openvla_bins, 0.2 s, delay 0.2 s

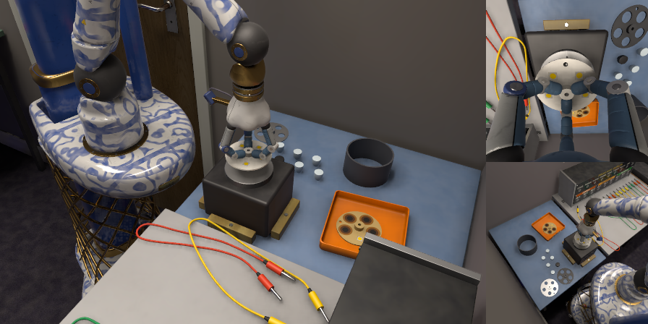R 12 -16 923, 1 76 65, 86 -34 37, 17, tips 0 -17 132, 14 7 132, -14 7 132. Base. Camera 1516, -1 -76 -65

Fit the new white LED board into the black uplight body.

128 131 131 128 128 128 3 128 128 128 128 128 128 128 128 128 128 128 128
